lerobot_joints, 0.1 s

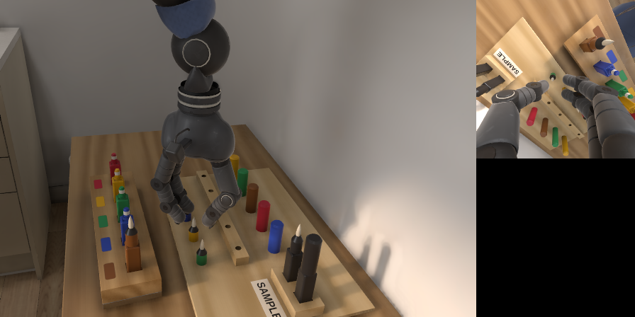R joints 122 25 -126 109 -61 21 19, 726 -105 123, -1 0 -100, -88 47 1, 24, tips 0 -24 177, 15 22 178, -15 22 178. Torso joints 591. Camera 718 -651 517, 11 87 -47, 99 -9 6
{"j1.pos": 122.4, "j2.pos": 25.0, "j3.pos": -125.7, "j4.pos": 109.5, "j5.pos": -61.5, "j6.pos": 20.9, "j7.pos": 18.6, "grip.pos": 15, "thumb_x.pos": 0.0, "thumb_y.pos": -23.8, "thumb_z.pos": 176.9, "index_x.pos": 15.2, "index_y.pos": 22.1, "index_z.pos": 177.8, "middle_x.pos": -15.2, "middle_y.pos": 22.3, "middle_z.pos": 178.2, "t1.pos": 591.1}

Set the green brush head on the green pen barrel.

{"j1.pos": 121.0, "j2.pos": 23.9, "j3.pos": -126.9, "j4.pos": 108.3, "j5.pos": -59.8, "j6.pos": 19.4, "j7.pos": 4.6, "grip.pos": 15, "thumb_x.pos": 0.0, "thumb_y.pos": -24.0, "thumb_z.pos": 177.4, "index_x.pos": 15.2, "index_y.pos": 22.5, "index_z.pos": 177.5, "middle_x.pos": -15.2, "middle_y.pos": 21.9, "middle_z.pos": 178.2, "t1.pos": 591.3}
